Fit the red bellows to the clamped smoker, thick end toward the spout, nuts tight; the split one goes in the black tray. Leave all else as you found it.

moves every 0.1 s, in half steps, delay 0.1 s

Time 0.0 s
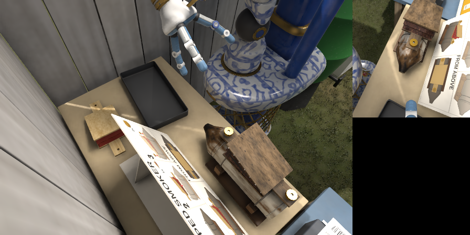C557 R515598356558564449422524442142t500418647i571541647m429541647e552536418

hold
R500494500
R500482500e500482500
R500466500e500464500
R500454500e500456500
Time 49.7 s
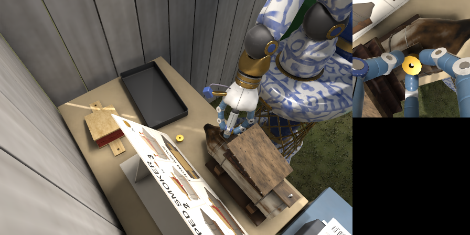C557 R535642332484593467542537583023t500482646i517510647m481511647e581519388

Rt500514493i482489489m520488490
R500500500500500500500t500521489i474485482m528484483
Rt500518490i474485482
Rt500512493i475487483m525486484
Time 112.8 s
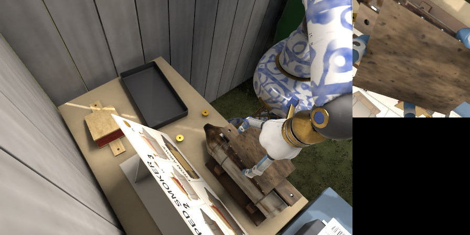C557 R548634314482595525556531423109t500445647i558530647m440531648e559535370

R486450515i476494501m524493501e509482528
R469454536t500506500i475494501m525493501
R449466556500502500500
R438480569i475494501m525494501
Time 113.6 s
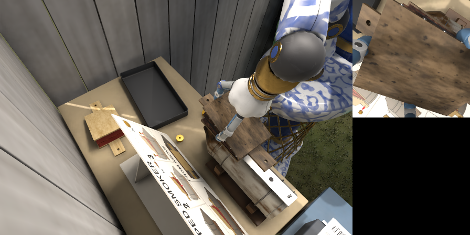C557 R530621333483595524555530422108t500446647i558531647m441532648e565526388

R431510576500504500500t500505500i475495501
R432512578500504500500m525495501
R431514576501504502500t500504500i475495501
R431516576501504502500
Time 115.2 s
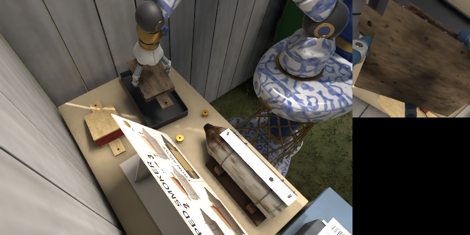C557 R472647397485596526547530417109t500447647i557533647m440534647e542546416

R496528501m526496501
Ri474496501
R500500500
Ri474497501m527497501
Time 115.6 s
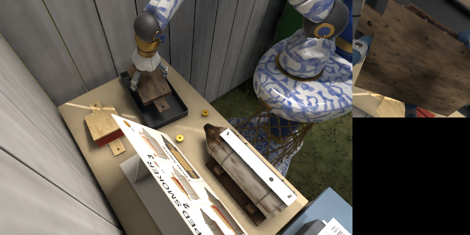C557 R470654398485595526547530417109t500447647i557533647m440534647e539550417

Rt500501500
R502506503
R506520508497500499500
R505534511496500501500
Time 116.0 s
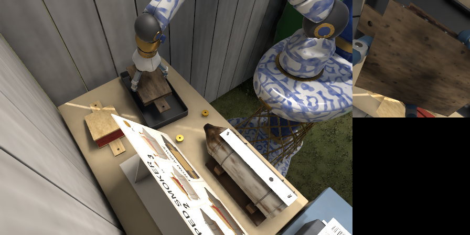C557 R470656399485595526547530417109t500447647i557533648m441534647e539550417

R504544509496498501500
R503546505
R501540502
R501532502
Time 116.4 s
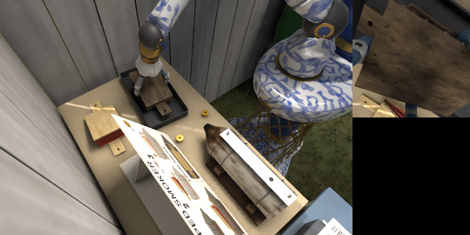C557 R471665401484596523547528417109t500447647i557533648m441534647e537554419

R500524500
R502516499i488497502m512497502
Rt500499500i500500501m500500501
Ri501500500m499501500
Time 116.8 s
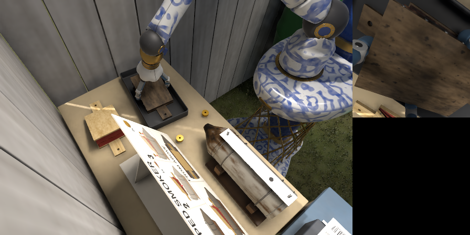C557 R471670401484596523547528417110t500447647i558533648m440534648e535557418

Rt500498500i501501500m499501500
Rt500497500i501501500m499501500
Rt500497500i501502500m499501500
Rt500484501i508506500m493505500
Rt500482500i508506499m492505499
Rt500484499i506504499m494504499
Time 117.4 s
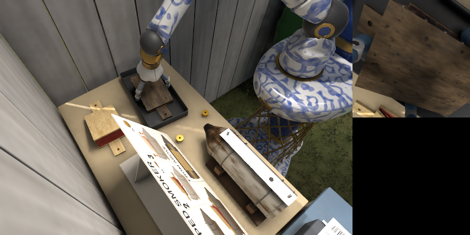C557 R471670401484596523547528417121t500441648i563536648m436537647e535557418

Ri501500499m499501499
Rt500496499i500499499
Rm499501499
Ri499499500
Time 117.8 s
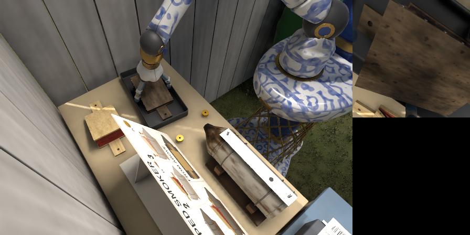C557 R471670401484596523547528417139t500425647i567539647m432540647e535557418

Ri499500500m498501499
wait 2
R500484500t500496500i503502500m496502499
R500468500500502500500m495502499e511486509
R499458498497510502500
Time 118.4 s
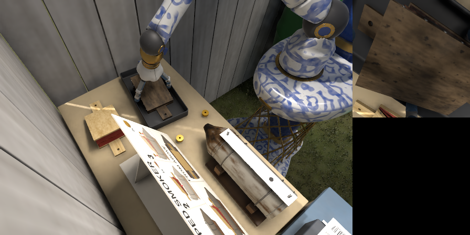C557 R471669401484596523548528417141t500422647i567539647m431540646e535556418

R497454495492522503500m499500500
R493454478485548503500m502499501
R487460463477576506500m503498501
R484468458475590505500
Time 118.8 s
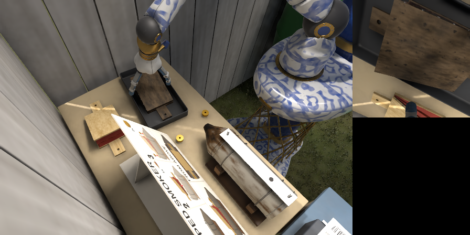C557 R470659398487597520529523407142t500419647i570540646m427542646e538552419

R484476458475594505500e490508485
R485482460477594501500m501500500
R484484462479594497500
R484486462479594495500
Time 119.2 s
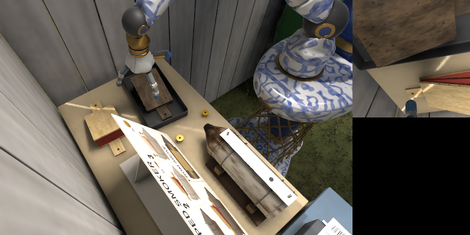C557 R467654389494599509460506409142t500419647i570540646m430540647e536553415

R485488464481596494500
R485490464483596490500
R486490461487594487500e483522482
R486492461487594485500
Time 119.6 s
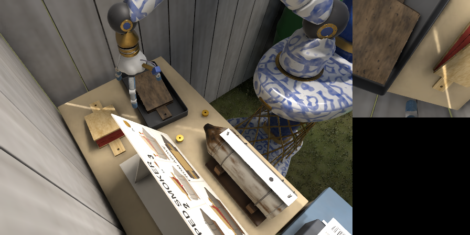C557 R464651380502600497409500459142t500419647i570540646m430540647e533556409

R485492464488594482500
R485492460491594480500
R482494456493594476500
R483500454495588475500
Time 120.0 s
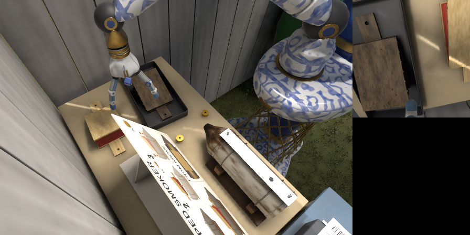C557 R461649371509598485405513530142t500419647i570540646m430540647e529561404

R483506454498580475500
R486514466498562479500
R492518481498540487500
R497512492498518494500
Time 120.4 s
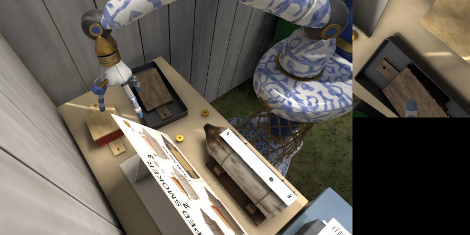C557 R458650361516596476442529577142t500419647i570540646m430540647e525571397

hold
hold
hold
hold
B505498500
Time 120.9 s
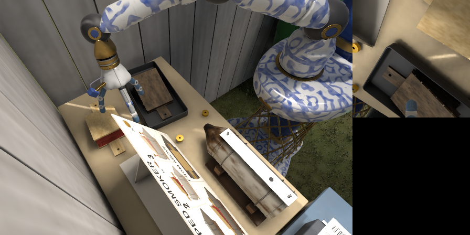C557 R458652360516595474450531581142t500419647i570540646m430540647e524573396

R500500500 B513494500
B522489500
B528486500
B532485500
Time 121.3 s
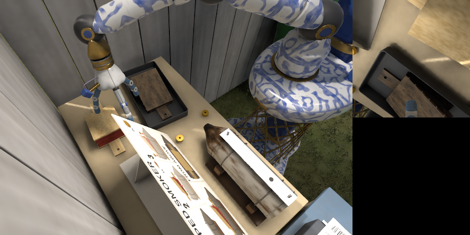C557 R452652360516595474449530581142t500419647i570540646m430540647e518573395

B534484500
B533484500
B529486500
B522489500
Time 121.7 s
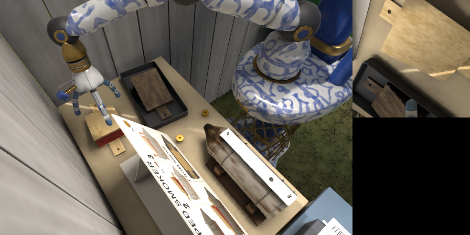C557 R436652358516595474449531581142t500419647i570540646m430540647e503573394

B514493500
hold
hold
hold
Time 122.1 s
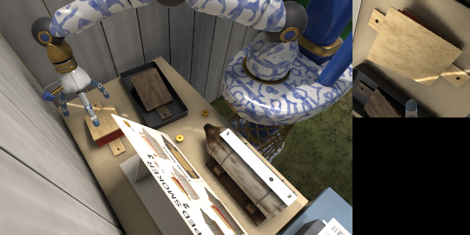C557 R428652357516595474449531581142t500419647i570540646m430540647e495573393

hold
hold
hold
R514508495
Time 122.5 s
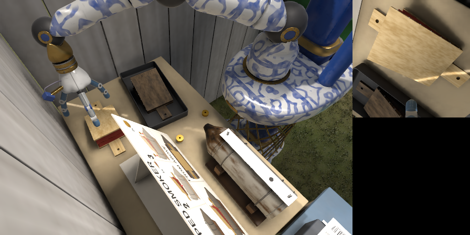C557 R428652357516595474449531581142t500419647i570540646m430540647e495573393

R526522492
R537538490500502500500
R539554490
R526560492
